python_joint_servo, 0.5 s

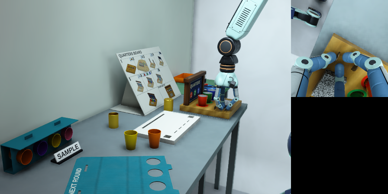R joints 9 10 134 3 26 -6, 304 -53 47, -1 0 -100, 100 -10 -1, 14, tips 0 -15 147, 12 8 146, -13 7 146. Torso joints 209. Base. Camera 129 1127 398, 40 -88 -26, -91 -42 1
arm.servo_j([0.158, 0.167, 2.346, 0.060, 0.459, -0.113])
arm.gripper.move(0.014)
arm.move_thumb(0.000, -0.015, 0.147)
arm.move_index(0.012, 0.008, 0.146)
arm.move_middle(-0.013, 0.007, 0.146)
torso.move(0.209)
base.move(0.000, 0.000, 0.000)

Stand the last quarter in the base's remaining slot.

arm.servo_j([0.160, 0.124, 2.337, 0.055, 0.511, -0.108])
arm.move_index(0.013, 0.008, 0.146)
